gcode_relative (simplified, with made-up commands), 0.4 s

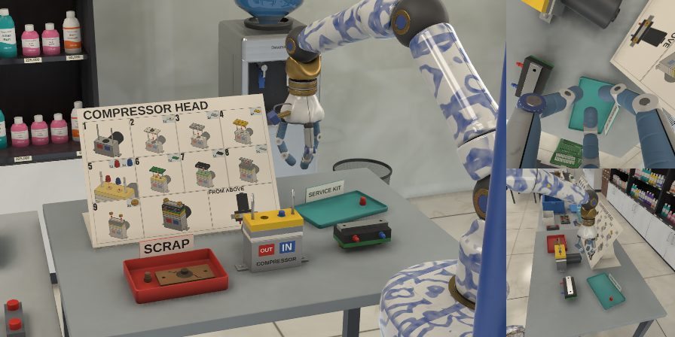R 612 5 169, 0 -1 -100, 96 -27 0, 22, tips 0 -19 146, 17 9 147, -17 10 147. Base. Camera -753 1001 797, 79 -50 -36, -54 -84 1

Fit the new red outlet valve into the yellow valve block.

G91 G1 X14.9 Y-94.7 Z-73.7 A0.1 B-0.1 C6.8 S21.9
